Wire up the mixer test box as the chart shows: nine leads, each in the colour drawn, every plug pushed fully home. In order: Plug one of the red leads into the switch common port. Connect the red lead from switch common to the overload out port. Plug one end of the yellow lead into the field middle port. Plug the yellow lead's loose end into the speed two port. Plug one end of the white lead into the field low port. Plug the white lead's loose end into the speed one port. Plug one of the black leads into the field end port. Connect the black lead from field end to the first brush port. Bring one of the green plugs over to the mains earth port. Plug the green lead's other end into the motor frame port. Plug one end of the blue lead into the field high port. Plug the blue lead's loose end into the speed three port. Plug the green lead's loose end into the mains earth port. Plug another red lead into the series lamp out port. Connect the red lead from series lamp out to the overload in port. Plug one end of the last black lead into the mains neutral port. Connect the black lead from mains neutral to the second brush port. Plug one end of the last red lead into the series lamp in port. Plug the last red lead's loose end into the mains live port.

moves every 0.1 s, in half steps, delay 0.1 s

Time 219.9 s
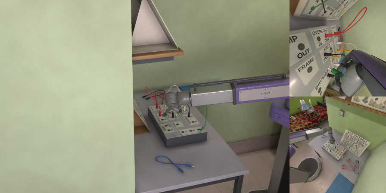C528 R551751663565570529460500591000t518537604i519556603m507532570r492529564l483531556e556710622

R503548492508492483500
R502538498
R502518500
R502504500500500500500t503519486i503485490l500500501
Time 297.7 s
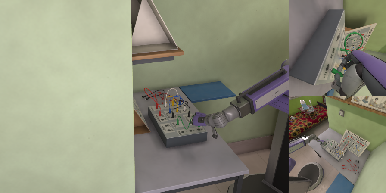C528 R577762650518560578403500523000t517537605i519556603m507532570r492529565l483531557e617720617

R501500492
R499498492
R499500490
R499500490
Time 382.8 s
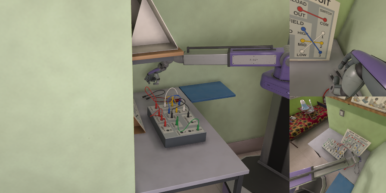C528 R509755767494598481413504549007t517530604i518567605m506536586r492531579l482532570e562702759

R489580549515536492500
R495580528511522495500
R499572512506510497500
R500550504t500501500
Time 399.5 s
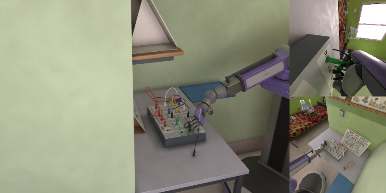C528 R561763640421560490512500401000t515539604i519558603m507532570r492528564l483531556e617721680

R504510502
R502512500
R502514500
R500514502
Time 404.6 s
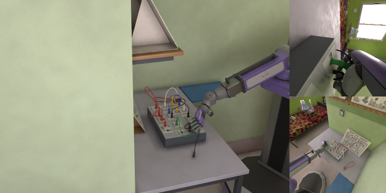C528 R561765640421560490512500401000t516538603i519559603m507533575r492529569l483531560e617723680

R516486504t501489502i498510503
R532470505t501492502i499507502m500503505r499501503
R548456505t501497500i500502501m500501502r499501503
R552448506m500501502l501501502
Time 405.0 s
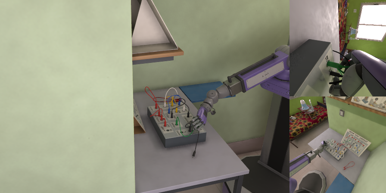C528 R566760641421560490512500401010t517528605i518568606m506536586r491531576l481532569e623718681

R532446499500502498500i500499500l501501502
R509448493500506496500r500500501
R498446484501518488500
R504442478500530478500
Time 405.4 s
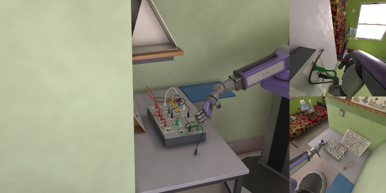C528 R571748639424565497503500400010t518528604i518568606m506536587r491531578l482532571e627708679

R513450475499540472500
R516464478497546470500
R516480480493548469500
R518490484491550469500
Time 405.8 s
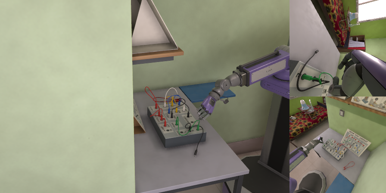C528 R574742636440578515476500403009t518528604i518568606m506536587r491531579l482532571e630697668

R516504486487550468500
R513514487485550470500
R511528491485544472500
R509540495486538476500
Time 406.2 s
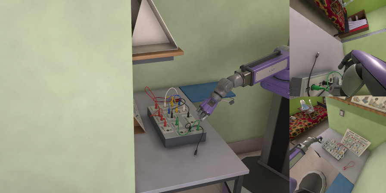C528 R578745633464590523445500416010t518528604i518568606m506536587r491531579l482532571e629695660

R504548496490526485500
R502544498495512493500
R502528500498504498500
hold
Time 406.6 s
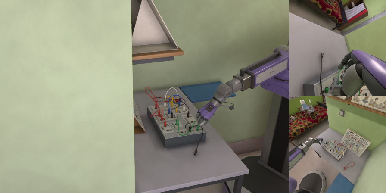C528 R579754632474594522435500424010t518528604i518568606m506536587r491531579l482532571e628701658

hold
hold
R500480500498504500500
R498460500498512498500
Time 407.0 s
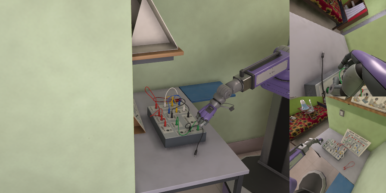C528 R579752632475594522434500425010t518528604i518568606m506536587r491531579l482532571e628700658

R496450496496524496500
R493452489495538493500
R490460483491548493500
R490470479491552493500
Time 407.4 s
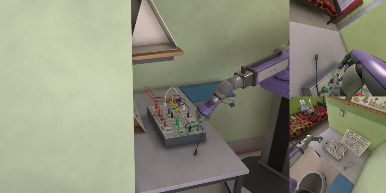C528 R577743629486596523416500446010t518528604i518568606m506536587r491531579l482532571e627692652

R488482477489554493500
R489490475489556493500
R487498474488554495500
R487504474488554497500
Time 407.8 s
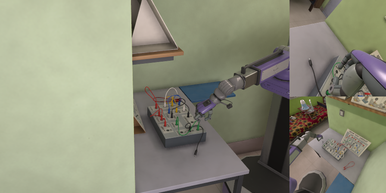C528 R575742624498598518402502482010t518528604i518568606m506536587r491531579l482532571e623690641

R489512475488554499500
R491520475486556499500
R490530477486556500500
R490540479488554501500
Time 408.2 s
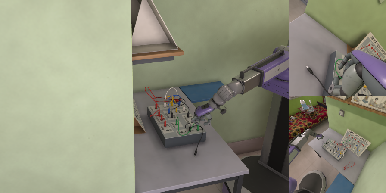C528 R573747618504600508402502522010t518528604i518568606m506536587r491531579l482532571e619693630

R492562481488552503500
R494578483488550503500
R495588489492538503500
R496584496496522502500
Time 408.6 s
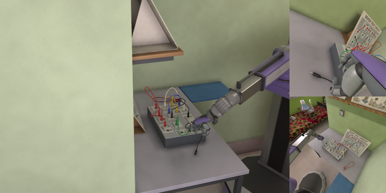C528 R572761615504600500413503549009t518528604i518568606m506536587r491531579l482532571e615706622

R500572500498510502500
R502554500
R502528502
R500508502
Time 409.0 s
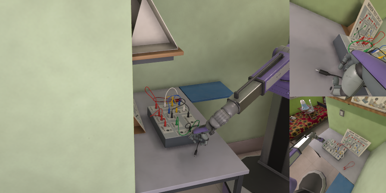C528 R572774614503600499415503552009t518528604i518568606m506536587r491531579l482532571e614716620

hold
hold
R496510496496494502500
R491524489492488503500
R488534485487482505500
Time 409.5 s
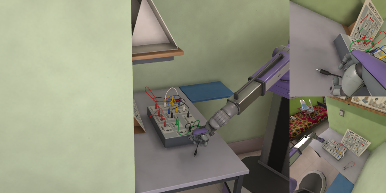C528 R571775613502600497413503550009t518528604i518568606m506536587r491531579l482532571e614719621

R486538484487480507500
R489538489489484505500
R494536495494492503500
R498524500
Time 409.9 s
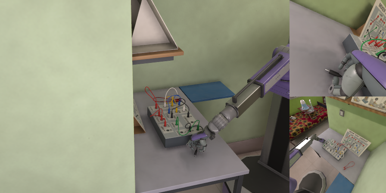C528 R569783610500600490408504539009t518528604i518568606m506536587r491531579l482532571e614726624

R500514502
R502506502
R502504502
hold
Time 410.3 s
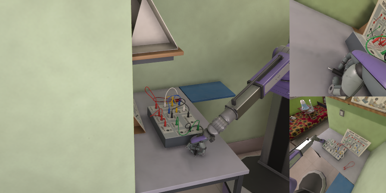C528 R568786610499599489408503539009t518528604i518567605m506536587r491531579l482532571e614727624

Rt500502500i500499501
Rt499505499i500496500
hold
Rt500504500i500496500
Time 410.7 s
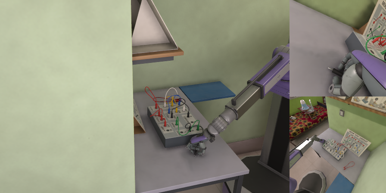C528 R568786610499599489408503539004t517531604i518563604m506536587r491531579l482532571e614728624

Ri500496500
Rt500502500i500496500
Rt500502500i500496500
Rt500503500i501496500
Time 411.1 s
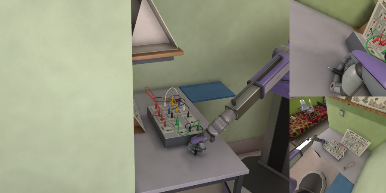C528 R569786610499599489408503539000t517534604i519559604m506536587r491531579l482532571e614728624

Rt500500499i500499500
Rt500502498i500498498m500499498r500499497l501500498
Rt501505497i501496497m500498496r500499496l501499496
Ri501495498m500498496r500499496l502499496
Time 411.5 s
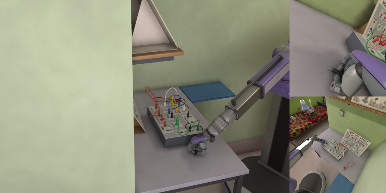C528 R569786610499599489408504539000t517535603i519558603m506536586r491531577l482532569e614728624

Rt500506498i501494498m500498496r500499496l502499496
Ri501494497m500498496r500499496l502500496
Rt500506497m500498496r500499496l501499496
Rm500499496r500499496l501499496
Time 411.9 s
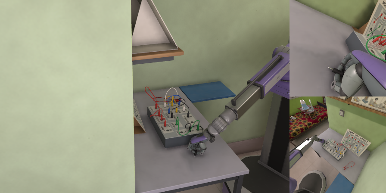C528 R569786610499599489408504539000t518536604i519558603m506533580r492530572l483531563e614728624

Ri501493497m500499496r500499496l501500496
Rt501503498i501495498m500499496r500499496
Ri500496498m500499496r500499496
Ri501495498r500500496l500500499
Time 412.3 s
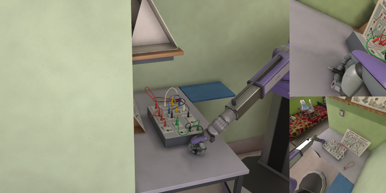C528 R569786610499599489408504539000t518536604i519558604m507532575r492528568l484531559e614728624

Rt500504497i501494497m500500497
Rt500505497r500500497l500500499
R500496502t500510494i502489493m500501499r500501498l500500501
R500486502t501515490i503484489
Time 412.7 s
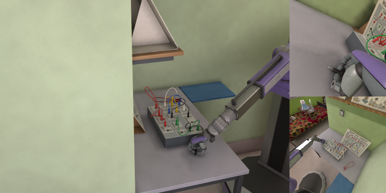C528 R569786610499599489408504539000t518536604i519558604m507532573r492528566l483531557e614728624

R500472502t502516490m500501499r500501498l501500501
R500456502t502511494i501489493m500500497r500500497l501500499
R502436502t502508496i501492495
R502416502
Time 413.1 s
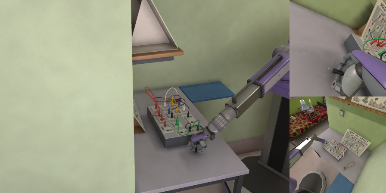C528 R568778610499599489408504539000t517537604i519557603m507532570r492529564l483531556e614720624

R503402506
R505388511
R512380517t502510494i500490494
R522382522t502512492i500488492
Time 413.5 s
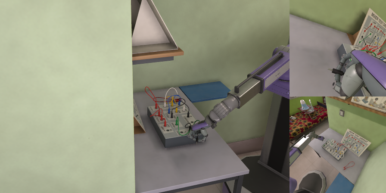C528 R570756612499599489408504539000t517537604i522557603m507532570r492529564l483531556e616702626

R529386531500498500500t502514491i499487491
R532390540502494500500t503516490i500486490
R531402546506482499500t503517488i502484488
R527416545515464496500t504518488i503483488
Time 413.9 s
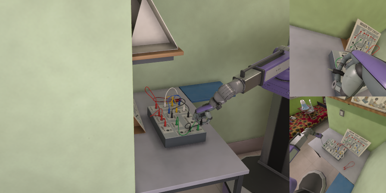C528 R575736618499600490407503536000t516537604i520557603m507532570r492529564l483531556e622683634

R518432542521450496500
R510446539523444496500
R504458535522442498500
R501464532524442503500
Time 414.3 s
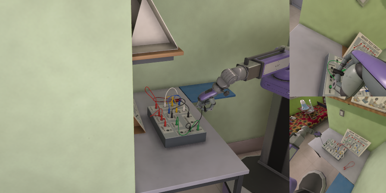C528 R579723627503600505400503502000t516537604i519556603m507532570r492529564l483531556e625673644

R497470532524444505500
R495474532521444506500
R491478531521444508500
R489482529519442512500
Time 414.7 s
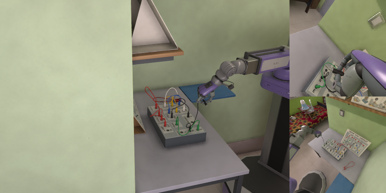C528 R577716634492597522409502458000t516537604i519556603m507532570r492529564l483531556e625669652

R485486529519442514500
R485488529517444514500
R483492530516444516500
R483494530514444518500
